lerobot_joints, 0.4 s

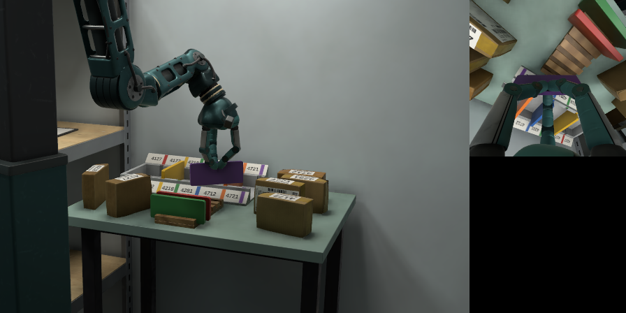R joints -6 9 94 -37 -90 -110, 458 -21 112, 1 2 -100, -39 92 1, 5, tips 0 -7 149, 7 4 149, -15 9 152. Torso joints 835. Base. Camera -704 -906 455, 79 57 -22, 59 -81 2
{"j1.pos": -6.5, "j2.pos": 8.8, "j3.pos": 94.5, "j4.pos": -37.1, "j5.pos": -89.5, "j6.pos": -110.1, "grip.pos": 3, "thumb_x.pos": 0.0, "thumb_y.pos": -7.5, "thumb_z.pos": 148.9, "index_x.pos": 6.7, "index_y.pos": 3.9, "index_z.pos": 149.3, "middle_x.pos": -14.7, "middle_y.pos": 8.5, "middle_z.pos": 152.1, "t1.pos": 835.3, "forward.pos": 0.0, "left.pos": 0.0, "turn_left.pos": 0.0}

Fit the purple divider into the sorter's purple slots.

{"j1.pos": -2.8, "j2.pos": 13.7, "j3.pos": 87.9, "j4.pos": -29.4, "j5.pos": -76.2, "j6.pos": -126.4, "grip.pos": 0, "thumb_x.pos": 0.0, "thumb_y.pos": 1.4, "thumb_z.pos": 143.3, "index_x.pos": -7.0, "index_y.pos": -4.0, "index_z.pos": 140.1, "middle_x.pos": 6.1, "middle_y.pos": -3.4, "middle_z.pos": 139.3, "t1.pos": 835.4, "forward.pos": -0.1, "left.pos": 0.0, "turn_left.pos": 0.0}
